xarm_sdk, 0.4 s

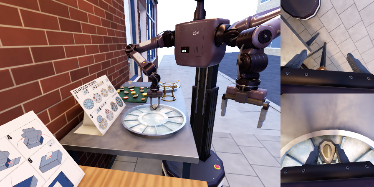R 280 -173 42, 0 0 -100, -65 76 0, 44. L 380 390 197, 0 0 -100, 0 100 0, 110. Base. Camera 974 535 482, -59 -74 -33, -77 63 -5
right.set_servo_cartesian([279.5, -173.2, 42.3, -179.9, -0.1, -139.6])
right.set_gripper_position(338)
left.set_servo_cartesian([380.4, 389.6, 196.7, -179.9, -0.1, 180.0])
left.set_gripper_position(850)
base.move(0.0, 0.0, 0.0)

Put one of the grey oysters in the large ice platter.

right.set_servo_cartesian([279.3, -172.3, 37.2, -179.9, -0.1, -139.6])
right.set_gripper_position(454)
left.set_servo_cartesian([380.5, 389.6, 196.7, -179.9, -0.1, 180.0])
base.move(0.1, 0.1, 0.0)
